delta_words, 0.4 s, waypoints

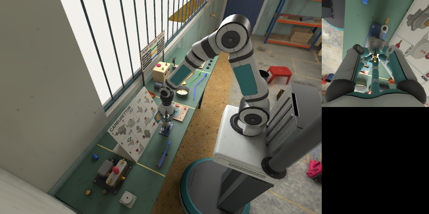R 25 819 664, 0 100 0, -54 0 84, 17, tips 0 -16 146, 15 -5 146, 10 13 146, -10 13 147, -15 -5 146. Base. Camera 935, -1 73 68, 100 1 0

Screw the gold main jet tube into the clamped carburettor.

R right 1 ccw 49 open 1t500499500i500500500m500500500r500500500l500500500 B500500500
